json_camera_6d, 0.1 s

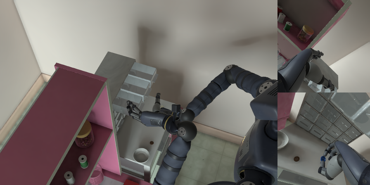R 99 168 1835, -18 51 84, -86 -50 11, 8, tips 18 30 107, 18 62 108, 6 44 65, -10 41 58, -22 41 52. L 20 28 1343, -23 -65 73, 96 -29 5, 96, tips 15 12 123, 21 -106 124, 4 -106 125, -13 -107 122, -28 -104 102. Camera 1663, -2 -59 -81
{"right": {"position": [0.099, 0.168, 1.835], "rotation": [-0.475, 0.705, -0.527, -0.861, -0.495, 0.113], "gripper": 0.008, "thumb": [0.018, 0.030, 0.107], "index": [0.018, 0.062, 0.108], "middle": [0.006, 0.044, 0.065], "ring": [-0.010, 0.041, 0.058], "little": [-0.022, 0.041, 0.052]}, "left": {"position": [0.020, 0.028, 1.343], "rotation": [-0.177, -0.708, -0.684, 0.957, -0.285, 0.048], "gripper": 0.096, "thumb": [0.015, 0.012, 0.123], "index": [0.021, -0.106, 0.124], "middle": [0.004, -0.106, 0.125], "ring": [-0.013, -0.107, 0.122], "little": [-0.028, -0.104, 0.102]}}

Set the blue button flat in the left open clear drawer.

{"right": {"position": [0.099, 0.150, 1.802], "rotation": [-0.448, 0.709, -0.545, -0.834, -0.551, -0.033], "gripper": 0.000, "thumb": [0.018, 0.034, 0.105], "index": [0.019, 0.058, 0.106], "middle": [0.006, 0.044, 0.065], "ring": [-0.010, 0.041, 0.057], "little": [-0.022, 0.041, 0.052]}, "left": {"position": [0.019, 0.028, 1.343], "rotation": [-0.177, -0.708, -0.684, 0.957, -0.286, 0.048], "gripper": 0.096, "thumb": [0.015, 0.012, 0.123], "index": [0.021, -0.106, 0.124], "middle": [0.004, -0.106, 0.125], "ring": [-0.013, -0.107, 0.122], "little": [-0.028, -0.104, 0.102]}}
